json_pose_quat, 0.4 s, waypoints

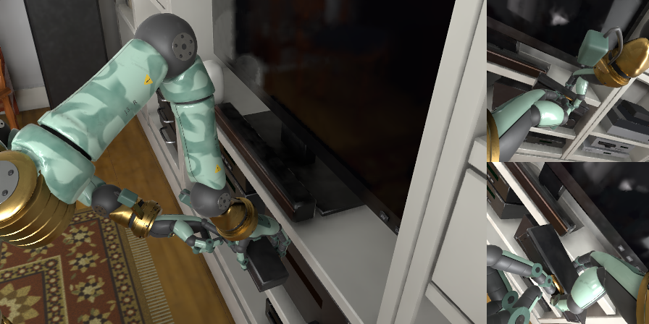R 359 -335 30, -2 2 -100, 81 -58 -2, 43, tips 13 13 104, 17 69 105, 4 69 106. L 308 -269 47, -49 -79 -37, -86 49 10, 0, tips 28 -65 80, 22 -87 103, 4 -34 54. Camera -179 -530 603, 77 32 -55, 39 -92 0
{"right": {"position": [0.359, -0.335, 0.030], "rotation": [0.012, -0.890, -0.456, 0.003], "gripper": 0.043, "thumb": [0.013, 0.013, 0.104], "index": [0.017, 0.069, 0.105], "middle": [0.004, 0.069, 0.106]}, "left": {"position": [0.308, -0.269, 0.047], "rotation": [0.505, 0.441, -0.701, 0.244], "gripper": 0.000, "thumb": [0.028, -0.065, 0.080], "index": [0.022, -0.087, 0.103], "middle": [0.004, -0.034, 0.054]}}

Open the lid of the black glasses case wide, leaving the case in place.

{"right": {"position": [0.358, -0.335, 0.028], "rotation": [0.008, -0.889, -0.458, 0.005], "gripper": 0.028, "thumb": [0.014, 0.048, 0.093], "index": [0.017, 0.040, 0.098], "middle": [0.004, 0.053, 0.101]}, "left": {"position": [0.310, -0.269, 0.056], "rotation": [0.504, 0.437, -0.703, 0.248], "index": [0.026, -0.094, 0.101]}}
